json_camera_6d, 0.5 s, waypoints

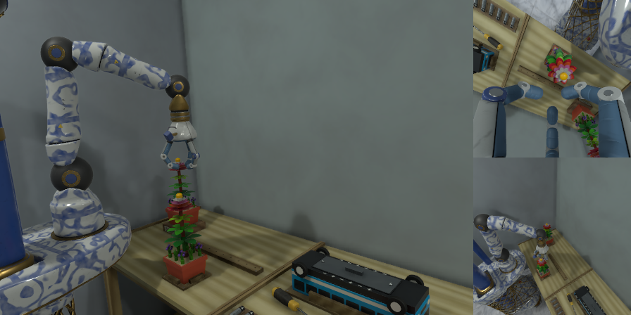R -163 34 1072, 6 98 19, -70 -9 71, 32, tips 0 -24 133, 21 12 133, -20 12 133. Base. Camera 599, -6 -98 -18
{"arm": {"position": [-0.163, 0.034, 1.072], "rotation": [-0.711, 0.174, -0.681, -0.700, -0.091, 0.708], "gripper": 0.032, "thumb": [0.000, -0.024, 0.133], "index": [0.021, 0.012, 0.133], "middle": [-0.020, 0.012, 0.133]}, "base": [0.000, 0.000, 0.000]}

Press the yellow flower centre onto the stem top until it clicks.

{"arm": {"position": [-0.162, 0.033, 1.071], "rotation": [-0.712, 0.170, -0.682, -0.700, -0.091, 0.708], "gripper": 0.030, "thumb": [0.000, -0.023, 0.133], "index": [0.020, 0.011, 0.133], "middle": [-0.020, 0.011, 0.133]}, "base": [0.000, 0.000, 0.000]}
